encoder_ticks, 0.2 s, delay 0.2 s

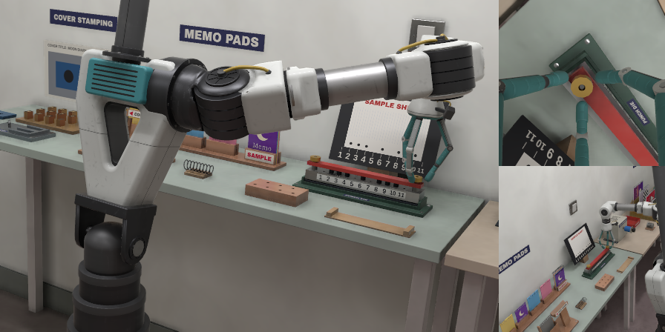R joints 127 59 -119 76 -76 88 79, 621 -405 85, 0 0 -100, -41 91 0, 37, tips 0 -25 199, 22 13 200, -22 13 200. Torso joints 214. Base. Camera -949 -852 530, 83 48 -27, 52 -85 7
3489,2717,699,2912,1183,3048,2952,37,0,-25,199,22,13,200,-22,13,200,214,0,0,2048

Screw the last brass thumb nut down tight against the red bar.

3475,2722,722,2913,1172,3055,2255,38,0,-25,199,22,13,200,-22,13,200,214,0,0,2048
